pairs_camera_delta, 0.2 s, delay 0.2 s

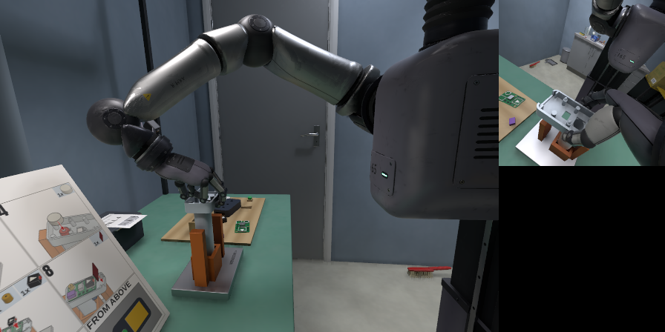R -89 65 462, 9 79 61, 99 0 -15, 46, tips 13 10 105, 20 69 105, 5 69 105, -9 35 47. Base. Camera 329, -4 -98 -21

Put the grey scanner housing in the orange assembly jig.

position x=+1 y=+11 z=+2 rotation rx=+0.0 ry=+0.0 rz=+0.1 grip=-15 thumb thumb_x=+2 thumb_y=+29 thumb_z=-7 index index_x=-1 index_y=-16 index_z=-2 middle middle_x=+0 middle_y=-15 middle_z=-3 ring ring_x=+0 ring_y=+0 ring_z=+0 | base forward=+0 left=+0 turn_left=+0.0
